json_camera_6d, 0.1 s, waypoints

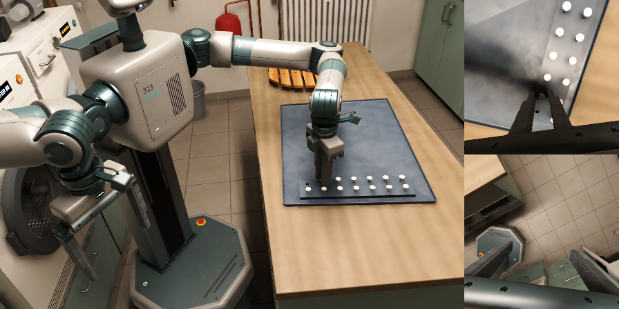R -221 179 719, 12 79 61, -56 56 -61, 128. L 271 71 1105, 12 79 61, 30 55 -78, 28. Base. Camera 791, -12 -79 -60
{"right": {"position": [-0.221, 0.179, 0.719], "rotation": [0.823, 0.263, -0.504, -0.555, 0.560, -0.615], "gripper": 0.128}, "left": {"position": [0.271, 0.071, 1.105], "rotation": [0.945, -0.278, 0.172, 0.304, 0.551, -0.777], "gripper": 0.028}, "base": [0.000, 0.000, 0.000]}

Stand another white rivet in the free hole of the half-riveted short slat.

{"right": {"position": [-0.221, 0.179, 0.719], "rotation": [0.823, 0.262, -0.505, -0.556, 0.559, -0.615], "gripper": 0.128}, "left": {"position": [0.271, 0.074, 1.106], "rotation": [0.942, -0.285, 0.177, 0.312, 0.547, -0.777], "gripper": 0.028}, "base": [0.000, 0.000, -0.001]}
